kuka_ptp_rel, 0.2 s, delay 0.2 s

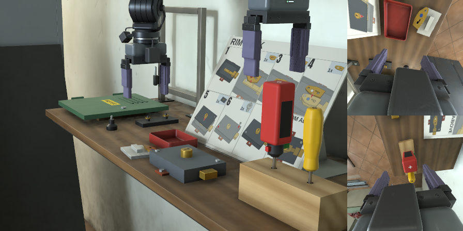R joints 92 39 -118 101 -64 -3 58, 461 -226 254, 0 0 -100, 100 5 0, 94. L joints 74 39 -114 87 -55 -11 48, 457 255 133, 0 0 -100, -100 -1 0, 94. Torso joints 709. Base. Camera -102 -873 367, 48 85 -23, 87 -49 1

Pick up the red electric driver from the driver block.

R: PTP_REL {A1 -3.55, A2 -1.61, A3 -0.60, A4 -3.92, A5 2.69, A6 -1.08, A7 -1.92}
R: GRIP(72.9)
L: PTP_REL {A1 0.00, A2 -0.03, A3 0.00, A4 -0.05, A5 0.01, A6 0.01, A7 -0.01}
